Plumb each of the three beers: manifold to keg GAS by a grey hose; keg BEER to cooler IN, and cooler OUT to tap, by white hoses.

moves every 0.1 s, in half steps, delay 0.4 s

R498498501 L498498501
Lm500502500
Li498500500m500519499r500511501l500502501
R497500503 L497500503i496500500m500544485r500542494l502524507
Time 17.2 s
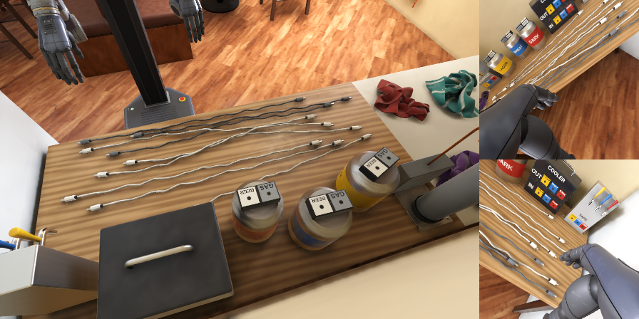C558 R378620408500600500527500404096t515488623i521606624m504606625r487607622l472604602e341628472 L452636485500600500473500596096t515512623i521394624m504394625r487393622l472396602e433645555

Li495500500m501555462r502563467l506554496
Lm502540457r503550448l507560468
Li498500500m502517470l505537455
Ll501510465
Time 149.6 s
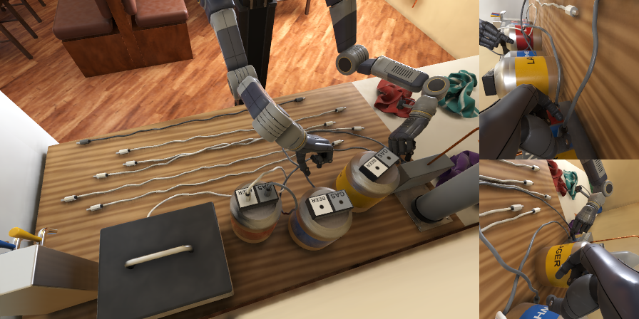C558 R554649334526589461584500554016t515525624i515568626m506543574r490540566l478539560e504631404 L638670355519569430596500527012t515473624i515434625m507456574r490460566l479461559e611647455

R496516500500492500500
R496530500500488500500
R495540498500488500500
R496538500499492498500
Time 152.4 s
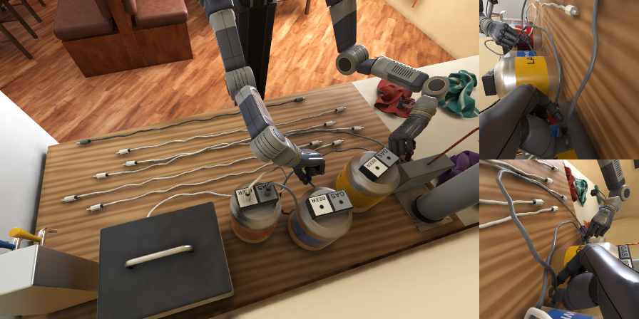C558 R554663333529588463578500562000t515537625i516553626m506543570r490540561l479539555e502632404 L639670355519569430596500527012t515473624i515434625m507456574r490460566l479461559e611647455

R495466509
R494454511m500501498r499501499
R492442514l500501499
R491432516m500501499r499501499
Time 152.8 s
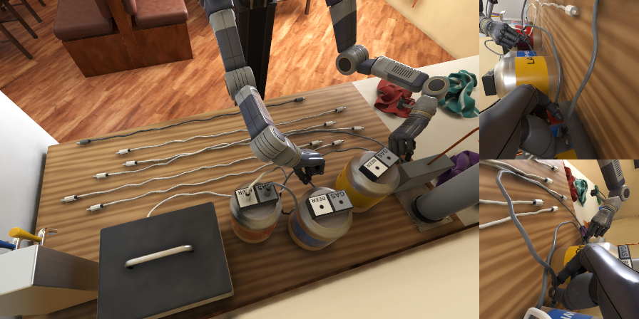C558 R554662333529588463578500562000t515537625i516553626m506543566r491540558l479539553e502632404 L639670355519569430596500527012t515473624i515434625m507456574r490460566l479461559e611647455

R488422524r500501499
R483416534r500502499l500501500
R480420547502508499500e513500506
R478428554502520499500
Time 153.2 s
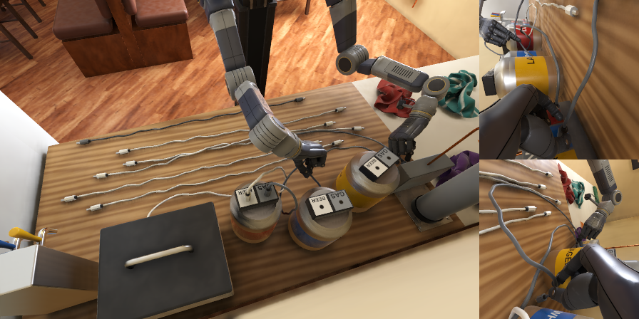C558 R552651336529588463578500562000t515537625i516553626m506544563r490542557l479541551e502631403 L638670355519569430596500527012t515473624i515434625m507456574r490460566l479461559e611647455

R476446554501528502500
R473466551500532500500
R473484547502534499500
R472494543502534499500
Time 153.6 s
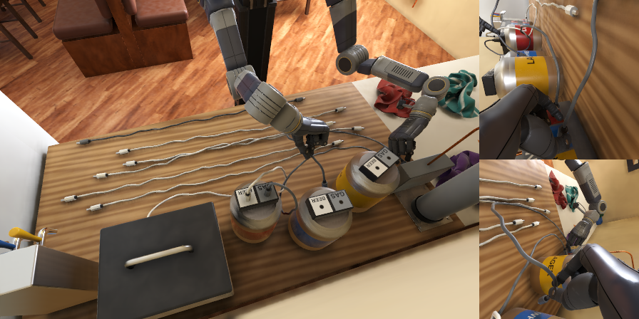C558 R549635342529588462580500560000t515537625i516553626m506545563r490543556l478542551e504631404 L638670355519569430596500527012t515473624i515434625m507456574r490460566l479461559e611647455

R473498541500532500500
R475500540500532500500
R477500539500534500500
R476500537500534500500
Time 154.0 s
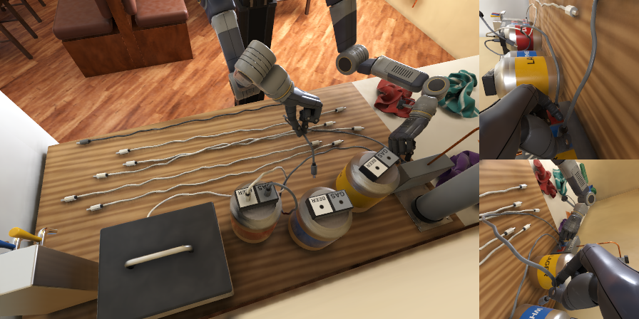C558 R544627353519588457592500540000t515537625i516553626m506545563r490543556l478542551e505637410 L638670355519569430596500527012t515473624i515434625m507456574r490460566l479461559e611647455

R477502535501532502500
R478502532501532502500
R478502530500532500500
R475504529500534500500
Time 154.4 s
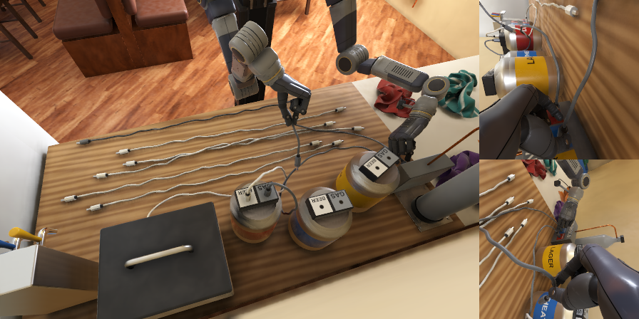C558 R538627361507588453599500515000t515537625i516553626m506545563r490543556l478542551e504644418 L638670355519569430596500527012t515473624i515434625m507456574r490460566l479461559e611647455

R475506529500534500500
R476506527500532500500
R475508525500532500500e500514528
R475510525500534500500
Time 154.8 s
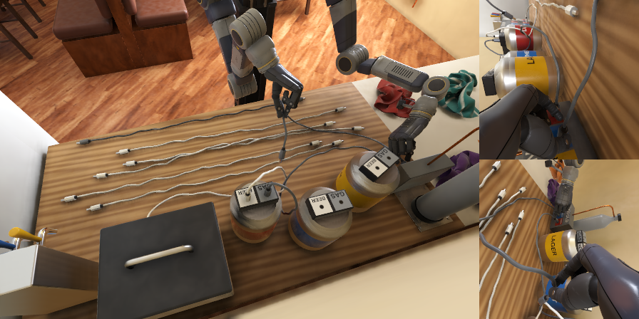C558 R532628368495588453599500490000t515537625i516553626m506545563r490543556l478542551e503649424 L639670355519569430596500527012t515473624i515434625m507456574r490460566l479461559e611647455

R473510524500534500500
R472512522500532500500
R472512522500532500500
R470512522501534502500
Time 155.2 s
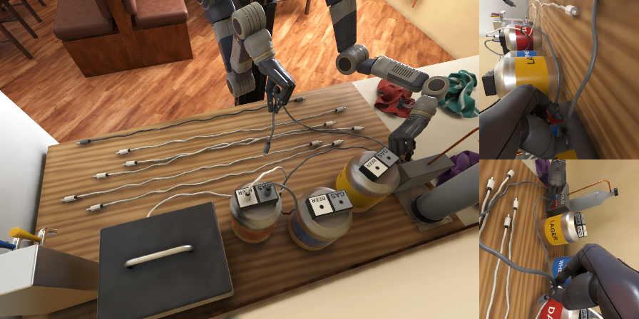C558 R527629374484588455594500465000t515537625i516553626m506545563r490543556l478542551e502653430 L638670355519569430596500527012t515473624i515434625m507456574r490460566l479461559e611647455

R470514522503534501500
R468514523500534500500
R466514524500534500500
R467514526500532500500
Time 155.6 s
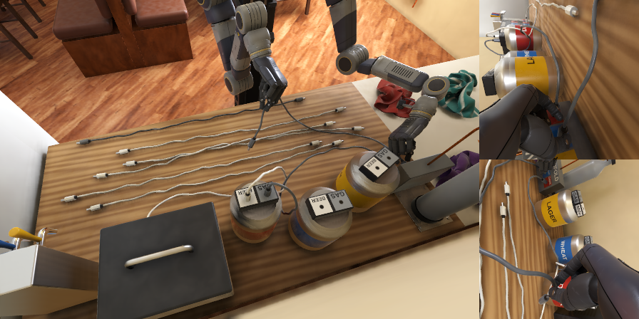C558 R520632379473588461582499442000t515537625i516553626m506545563r490543556l478542551e500656437 L638670355519569430596500527012t515473624i515434625m507456574r490460566l479461559e611647455

R463516527500532500500
R460518529500534500500
R455524533500534500500
R448530538501532502500
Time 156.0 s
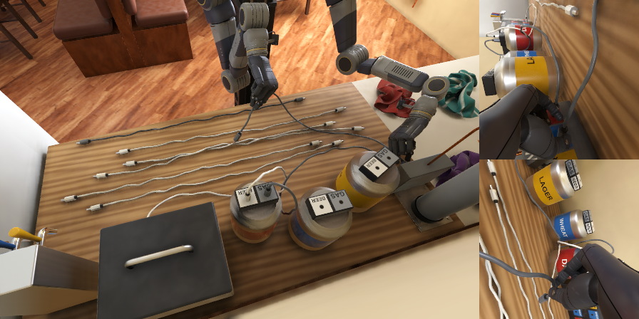C558 R513635384464588470564500423000t515537625i516553626m506545563r490543556l478542551e497659442 L639670355519569430596500527012t515473624i515434625m507456574r490460566l479461559e611647455

R444540543501528502500
R444552548500520500500
R454566548500510500500
R472576543
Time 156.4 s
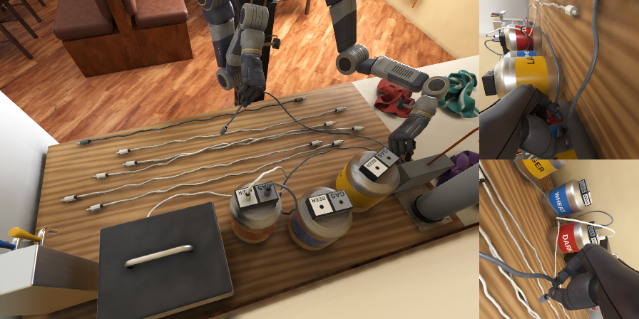C558 R504640391458588480542499409000t515537625i516553626m506545563r490543556l478542551e491661450 L639670355519569430596500527012t515473624i515434625m507456574r490460566l479461559e611647455

R497578536
R518574525
R533566517
R537558513
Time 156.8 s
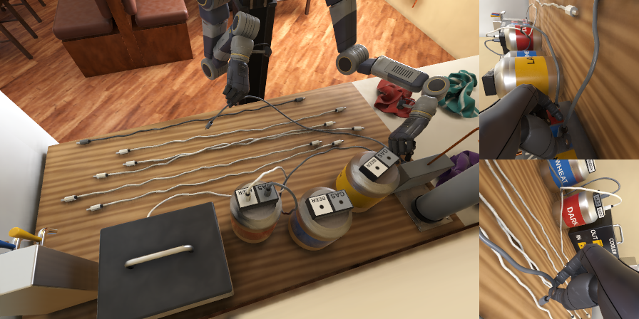C558 R493651401454588487527500404000t515537625i516553626m506545563r490543556l478542551e472662469 L638670355519569430596500527012t515473624i515434625m507456574r490460566l479461559e611647455

R534550510
R530540510
R525532509
R520524507
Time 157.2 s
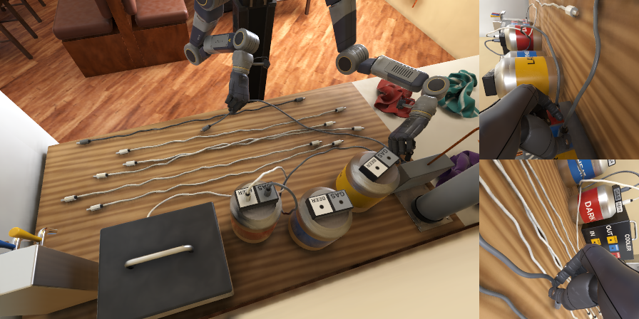C558 R495668406454588487527500404000t515537625i516553626m506545563r490543556l478542551e457656482 L638670355519569430596500527012t515473624i515434625m507456574r490460566l479461559e611647455

R516518507
R510512505
R506508504
hold
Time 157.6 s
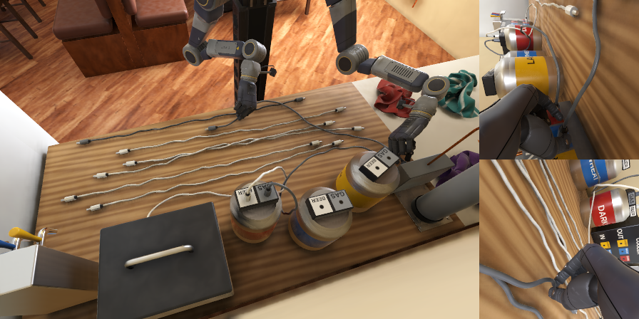C558 R502677408454588487527500404000t515537625i516553626m506545563r490543556l478542551e456656481 L638670355519569430596500527012t515473624i515434625m507456574r490460566l479461559e611647455

Rt502519493i504482492
Rt502520492i504480491
hold
hold
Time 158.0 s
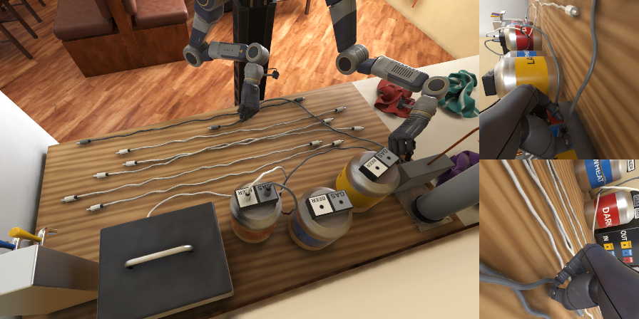C558 R505680409454588487527500404000t515537625i516552626m506545563r490543556l478542551e457656480 L638670355519569430596500527012t515473624i515434625m507456574r490460566l479461559e611647455

Ri504480492
R498500501t501517494i503483494m500500501r500499501l500500501
Rt501505497i501496497m500499505r500500503l501499504
R499498503t500494499i499510500m500498508r500498508l501498506
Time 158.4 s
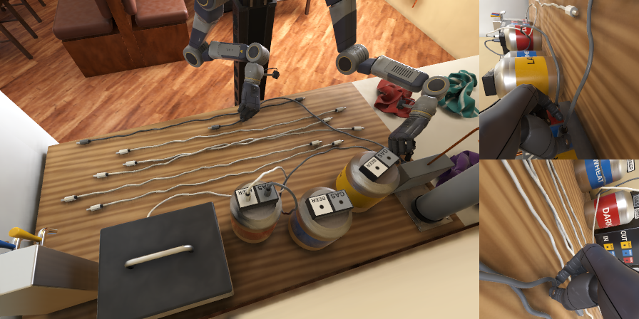C558 R505680409454588487527500404000t515538625i516553626m506545563r490543556l478542551e457656480 L638670355519569430596500527012t515473624i515434625m507456574r490460566l479461559e611647455

Rt500491500i499514500m500500506r500498508l501498506
Rt500490500i498514500m500500504
R498498501t500495500i499507500m500501503r500499503l500499502
Rl500500502
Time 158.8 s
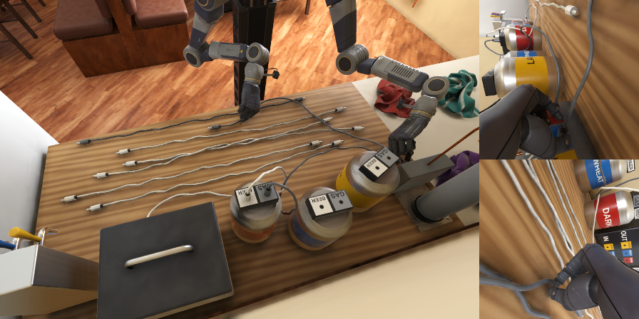C558 R505680409454588487527500404000t515536625i516553626m506544566r490543558l478541553e457657480 L638670355519569430596500527012t515473624i515434625m507456574r490460566l479461559e611647455

R498496501i500499500m500500502l500500501
R498488501
R499478503498500505500
R501468502494498513500m500500501
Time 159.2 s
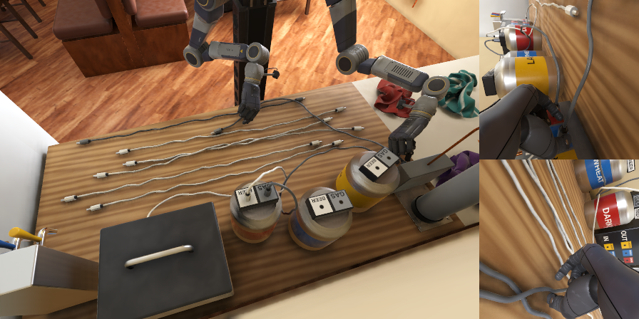C558 R505680409454588487527500404013t515527624i515566625m506544572r490541565l479539558e457657480 L638670355519569430596500527012t515473624i515434625m507456574r490460566l479461559e611647455

R498460501492496518500
R486452497491494525500
R469452493489494528500
R444468483491494525500
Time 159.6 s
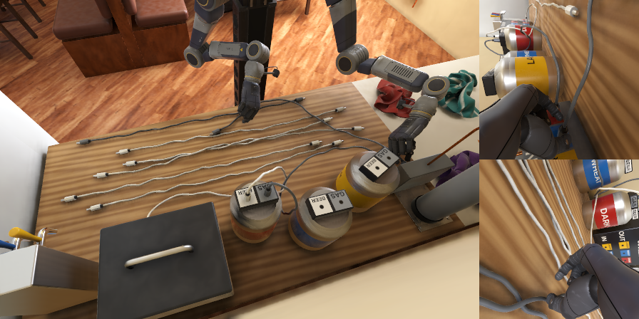C558 R505677409453587486527500404012t515527624i515566625m506544574r490540566l478539559e458657479 L638670355519569430596500527012t515473624i515434625m507456574r490460566l479461559e611647455

R422486477493496520500e458476536
R421496475494498513500e454472542
R431502478497498508500
R444506483498498505500
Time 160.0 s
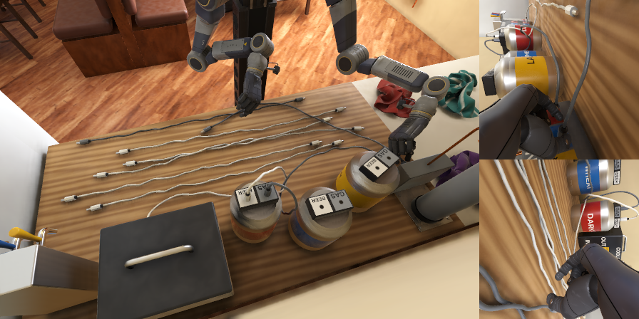C558 R502667408439577478532498405012t515527624i515566625m507544574r490540566l478539559e460659475 L639670355519569430596500527012t515473624i515434625m507456574r490460566l479461559e611647455

R458508486497498503500
R471508492
R481508495
R490504497500500500500
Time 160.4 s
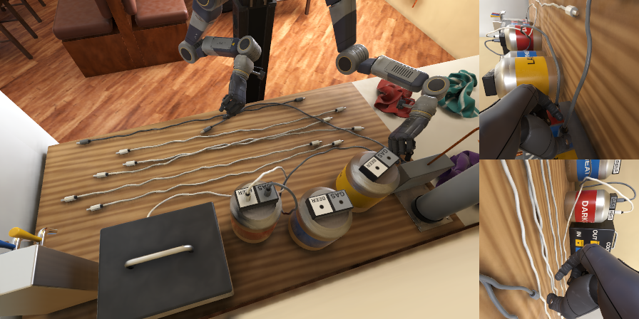C558 R485665402432568474534498406012t515527624i515566625m507544574r490540566l478539559e451653483 L638670355519569430596500527012t515473624i515434625m507456574r490460566l479461559e611646455

hold
hold
R494504502500496500500
R489508500500490500500
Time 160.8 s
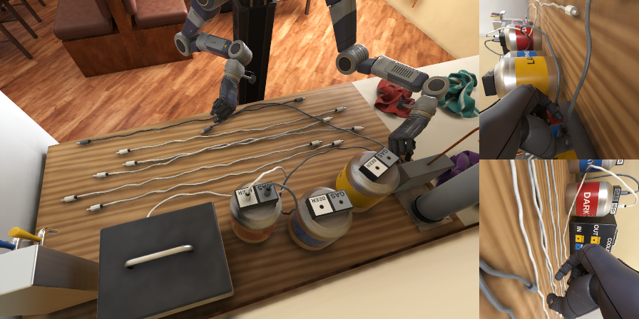C558 R478667399431567473535498406012t515527624i515566625m507544574r490540566l478539559e448649489 L638670355519569430596500527012t515473624i515434625m507456574r490460566l479461559e611646455

R484510498500484500500
R481512495500480500500
R474516493500478500500
R470520490500480500500
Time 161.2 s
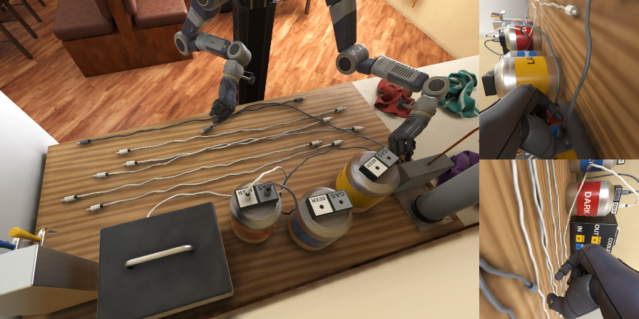C558 R478668399431567472536498407012t515527624i515566625m507544574r490540566l478539559e447649489 L638670355519569430596500527012t515473624i515434625m507456574r490460566l479461559e611646455

R476530492500486500500
R486536497498492501500
R494534500498496501500
R499528503499496498500t500504500i500496500e493494498
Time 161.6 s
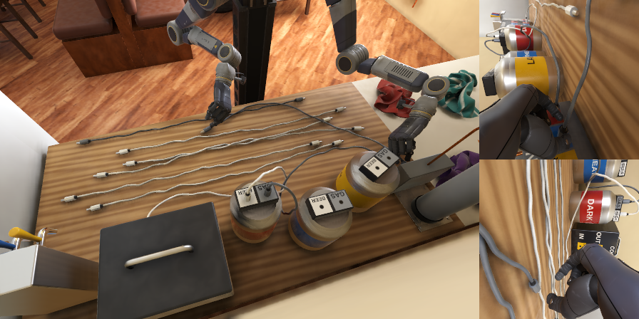C558 R474671397435567463549499413012t515527624i515566625m507544574r490540566l478539559e440641495 L638670355519569430596500527012t515473624i515434625m507456574r490460566l479461559e611646455

R499520503t500505500i500495500
R499514503500500500500i500495500
Rt500504500i501495500
Rt501502500
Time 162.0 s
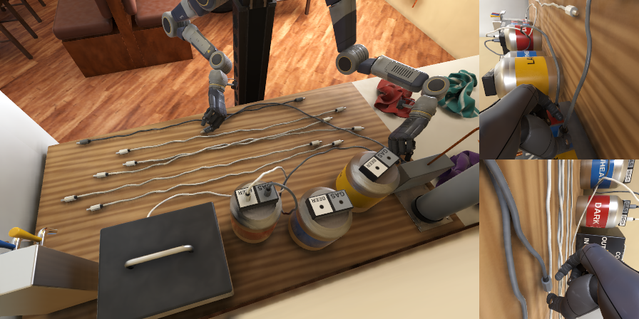C558 R470678396438566458555499416012t515527624i515566625m507544574r490540566l478539559e437636498 L638670355519569430596500527012t515473624i515434625m507456574r490460566l479461559e611646455

R498502501t502510497i502488496m500500499r500500499l501500499
Rt503521492i504478490m500500497r500500497l501500497
Rt504530487i506471485
Rm500500497r500500497l501500497
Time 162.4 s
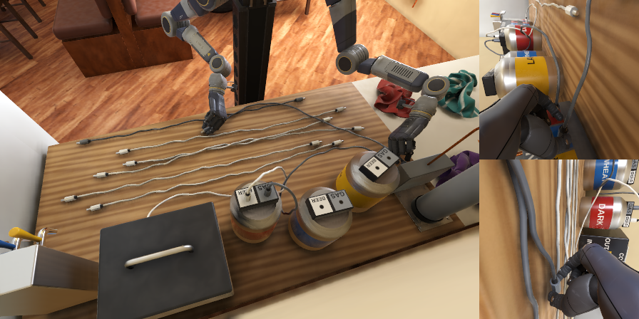C558 R470681396439567457556498417006t514531624i515561626m507544574r490540566l478539559e436636498 L638670355519569430596500527012t515473624i515434625m507456574r490460566l479461559e611646455

Rm500500497r500500497
Rm500500497r500500497l500500498 L497498503
Rm500500497r500500497l500500498 L498498505
L498498505
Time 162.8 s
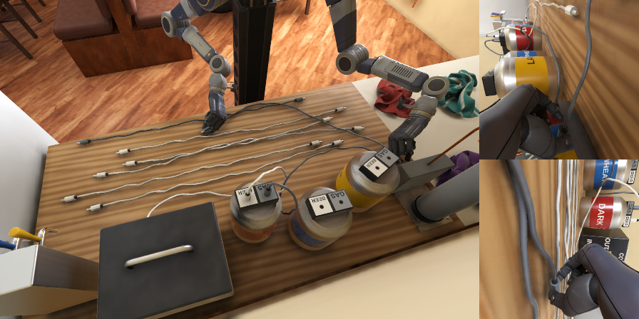C558 R470681396439567457556498417003t514533624i516559625m507544572r490540564l479539557e436636498 L638670355519569430596500527012t515473624i515434625m507456574r490460566l479461559e611646455

R501498502m500500497r500501497l500501498 L498498505
R504486505499502498500 L498492505
R511470506498504494500t504526489i505475488m500500497l500501498 L497486508
R517460504496510484500t503518493i503482493m500500497r499501498 L496478512502498499500
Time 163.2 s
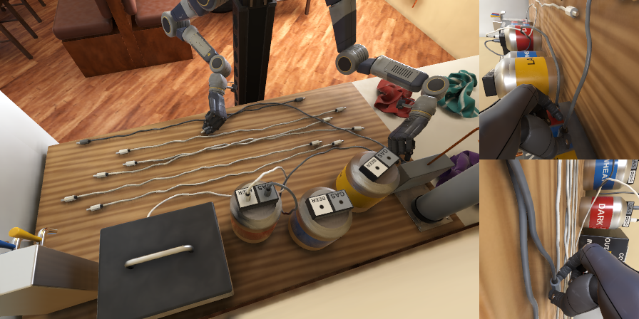C558 R470681396439567457556498417003t514534624i516559625m507544568r490540560l479539554e436636498 L638670356519569430596500527012t515473624i515434625m507456574r490460566l479461559e611647455

R523458498493514477500t502513496i502487496l500501499 L495472515504494500500
R528456489491518471500m500501498r500501499l500501499 L493468516507490502500
R533454481490520469500r500502499 L491468514509488501500
R539452474490520469500 L486468514511488500500
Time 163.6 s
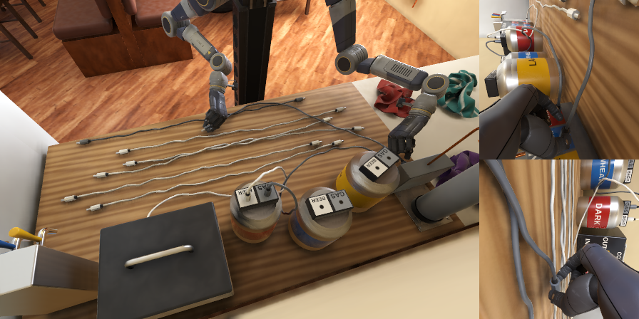C558 R471678396439568458554496416003t514534624i516559625m507544565r490541557l479540552e437636498 L638668357519569430596500527012t515473624i515434625m507456574r490460566l479461559e611647456

R546450469492520469500 L482468514513486501500
R552446462492520469500 L475468512513484501500
R557444458492520469500 L468472511513484501500
R560440455492520469500 L462476508513486501500
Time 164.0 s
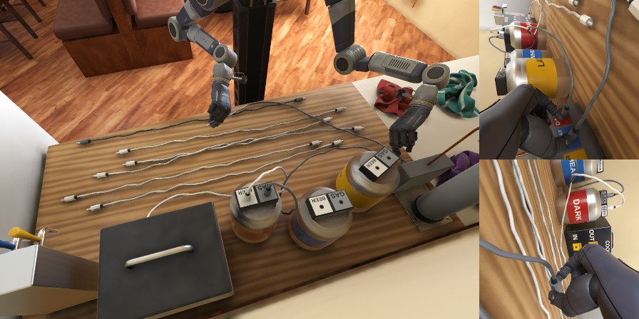C558 R479667393451578461538479410004t514533624i516559625m507545562r490543556l478542551e446645495 L636661360524573436594499534012t515473624i515434625m507456574r490460566l479461559e609648457

R562438450493520471500 L460478507513486501500
R565438447493520471500 L455478505513484499500
R567438446492520469500 L455480505513484499500
R567438446494518468500 L453482506513484501500
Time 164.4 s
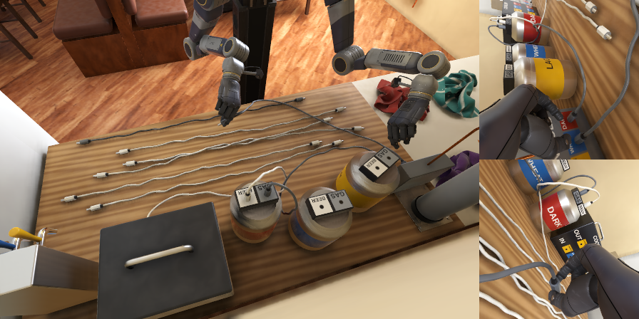C558 R490657386463585463520468407004t514533624i516559625m507545562r490543556l478542551e459656484 L631656363530578446590496544012t515473624i515434625m507456574r490460566l479461559e608649456

R569438445494518468500 L451482506513486501500
R568438443493518471500 L453484506513486499500
R567440441495518470500e590462428 L455484505513484499500
R566442439495518470500 L453484506513484499500
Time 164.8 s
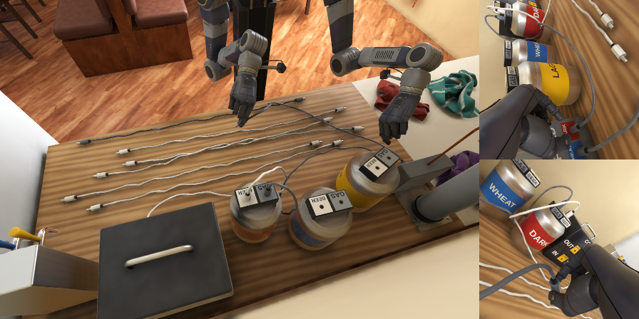C558 R505644374477590463498461408004t514533624i516559625m507545562r490543556l478542551e482663461 L622652364535583458584491553012t515473624i515434625m507456574r490460566l479461559e605649454

R566444439495518470500 L453484506513484499500
R564446438495518470500t504517494i503484494 L455484505513484501500
R565450436496518469500t504520493i503481493 L457482504513486501500
R564456432496518467500t504523491i504478490 L460486503513486499500
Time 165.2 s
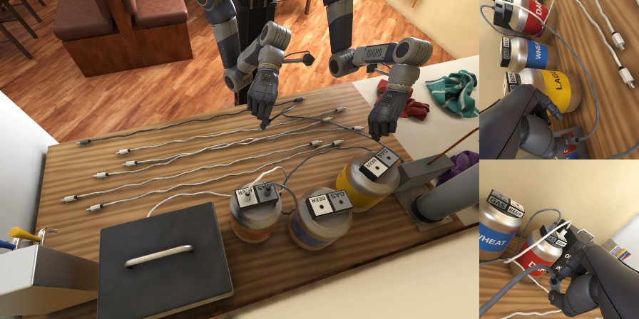C558 R521631361493592462476461411004t514533624i516559625m507545562r490543556l478542551e502657442 L612648365539587471577486562012t515473624i515434625m507456574r490460566l479461559e603647451

R559462427496518467500t504526490i505476489 L465488503513486499500
R551472426496518467500t504529488i505473487 L468490502511486500500
R543484429495518465500t505530487i505473486 L472488500508488499500
R532498434495518465500 L478492500508490499500
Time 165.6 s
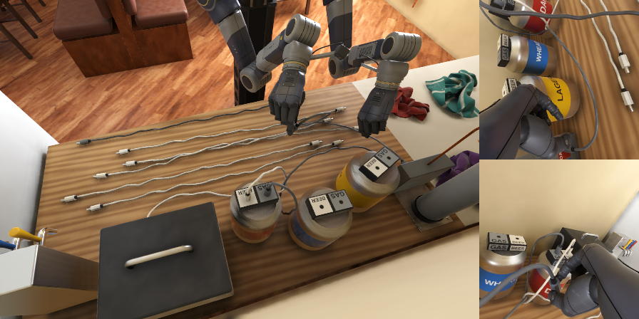C558 R537620347509591459455467417004t515533624i516559625m507545562r490543556l478542551e518644429 L602645366542590484570480569012t515473624i515434625m507456574r490460566l479461559e600644445

R523506437496518467500 L484494498508490499500
R514512447496516469500 L488496496508492499500
R507514458498514473500 L490496495506494500500
R502518467498510479500t505527489i504476489 L493498492504494500500
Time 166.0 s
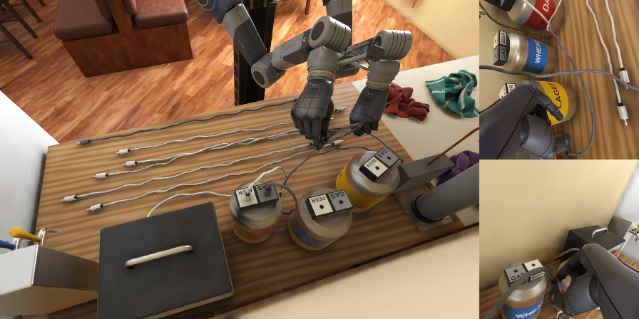C558 R550614330525586455437479425004t514533624i516558625m507545562r490543556l478542551e526632421 L596643367543590496562473574012t515473624i515434625m507456574r490460566l479461559e597641440

R500518472498508484500t504519493i502483493 L494498491503496501500
R498516477500504489500t504514496i502488496 L495498493
R498512484i502488496 L496498495
R499506492 L497498497
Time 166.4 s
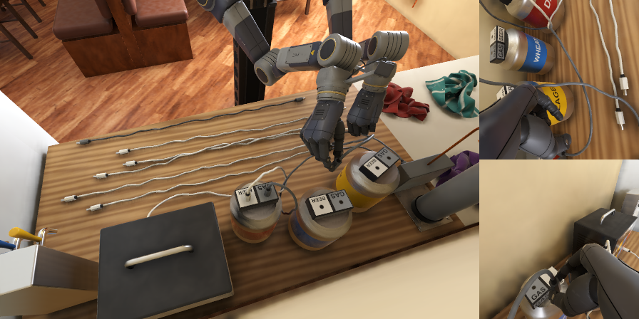C558 R554616318538578450425494435003t514533624i516558625m507545562r490543556l478542551e528626418 L593642366543590505557468576012t515473624i515434625m507456574r490460566l479461559e596638437

hold
hold
hold
hold
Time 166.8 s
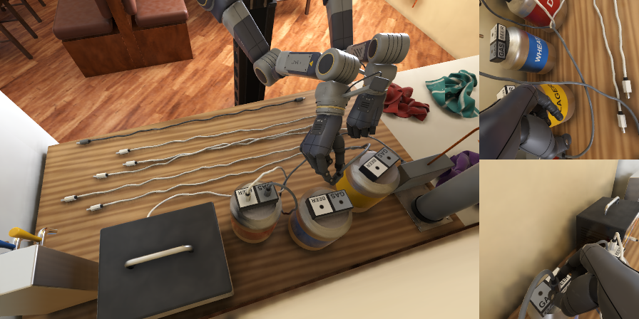C558 R555619312542574448422500437004t515533624i516559625m507545562r490543556l478542551e527625416 L592642364543590507556468576012t515473624i515434625m507456574r490460566l479461559e595636435

hold
hold
L500500504
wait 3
R509498494
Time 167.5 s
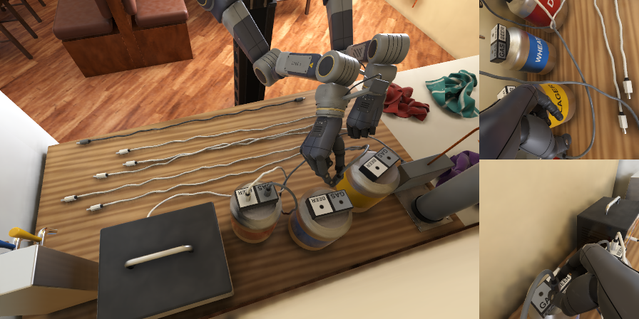C558 R555620311542574448422500437004t515533624i516559625m507545562r490543556l478542551e527625416 L592642364543590506556468576012t515473624i515434625m507456574r490460566l479461559e595636435

R518500485498502501500
R522506479 L500498500
R521514477497500499500
R516516481
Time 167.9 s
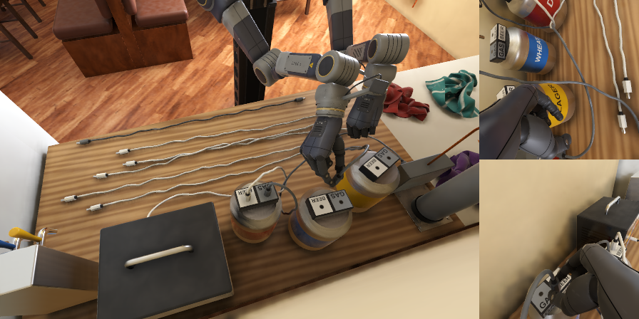C558 R555620311542574448422500437004t515533624i516559625m507545562r490543556l478542551e527625416 L592642364543590506556468576012t515473624i515434625m507456574r490460566l479461559e595636435

R508518488
R502514493
R499510496
hold
